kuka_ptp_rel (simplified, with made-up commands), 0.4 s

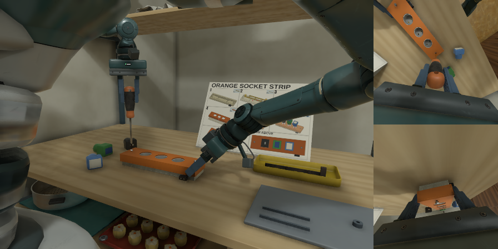R joints 55 47 -87 89 103 -36 -56, 467 -118 30, 14 66 -74, -98 20 0, 78. L joints 94 27 -97 84 95 -85 82, 516 116 215, -1 0 -100, -44 90 0, 33. Torso joints 455. Base. Camera -140 -244 281, 95 25 -20, 25 -97 1

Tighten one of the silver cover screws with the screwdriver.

R: PTP_REL {A1 -1.68, A2 -0.60, A3 1.53, A4 -1.07, A5 -0.55, A6 -0.41, A7 -0.78}
R: GRIP(67.7)
L: PTP_REL {A1 -1.28, A2 0.79, A3 0.50, A4 0.90, A5 -1.28, A6 1.15, A7 47.56}
L: GRIP(0.0)
SET_torso({t1 6.3})
